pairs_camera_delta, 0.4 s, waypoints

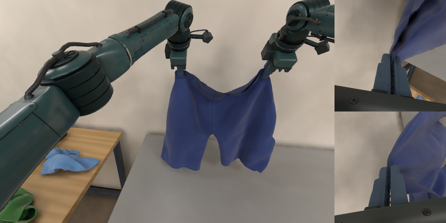R 340 -131 556, 9 44 89, -11 89 -43, 4. L 49 -148 594, 10 45 89, -12 89 -44, 3. Base. Head 9 29. Camera 831, 0 -88 -48

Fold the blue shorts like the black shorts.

R: position x=+0 y=+0 z=-1 rotation rx=+0.0 ry=+0.0 rz=+0.0 grip=+2 | L: position x=+0 y=+0 z=-1 rotation rx=+0.1 ry=+0.0 rz=+0.0 grip=-3 | base forward=+0 left=+0 turn_left=+0.0
